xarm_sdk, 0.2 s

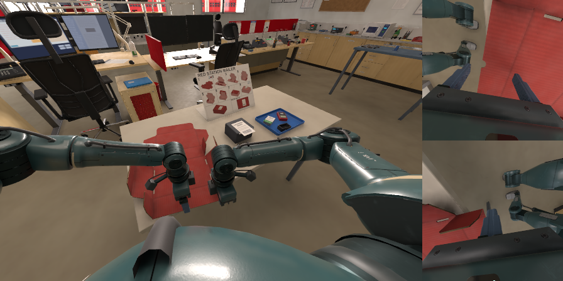R 310 -121 50, -9 0 -100, -100 1 9, 0. L 365 5 46, -8 -1 -100, 100 -1 -8, 93. Base. Head -16 43. Camera 109 -23 548, 70 -20 -68, -27 -96 0
right.set_servo_cartesian([310.5, -120.8, 50.1, 174.8, -0.2, -90.3])
right.set_gripper_position(0)
left.set_servo_cartesian([365.0, 4.6, 45.9, -175.3, 0.6, 89.4])
left.set_gripper_position(718)
base.move(0.0, 0.0, 0.0)
head.move(-15.9, 43.0)

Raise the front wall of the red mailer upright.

right.set_servo_cartesian([314.0, -122.8, 50.1, 174.8, -0.2, -90.4])
left.set_servo_cartesian([368.5, 2.6, 22.9, -175.4, 0.6, 89.5])
base.move(-0.1, 0.0, 0.0)
head.move(-15.8, 43.0)
